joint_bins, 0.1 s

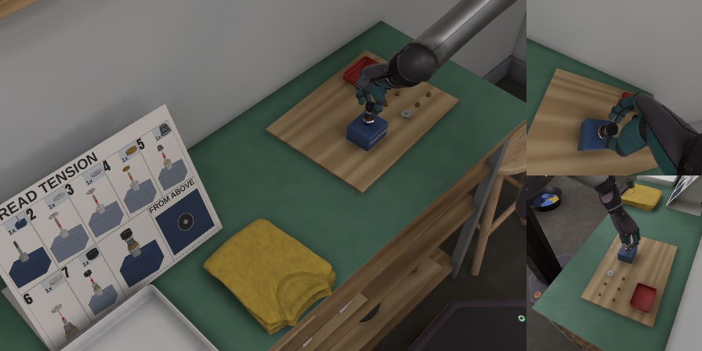R joints 35 67 52 111 56 -56 -63, 552 18 111, 0 1 -100, 92 -40 -1, 30, tips 15 24 124, 24 69 125, 6 69 125, -10 40 66, -21 39 60. Torso joints 802. Base. Camera -57 991 1186, 45 -46 -76, -72 -69 0

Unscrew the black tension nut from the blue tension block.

119 134 131 114 148 106 151 80 128 128 128 128 128 128 128 128 128 128 128 128 128 128 128 128 128 128 128
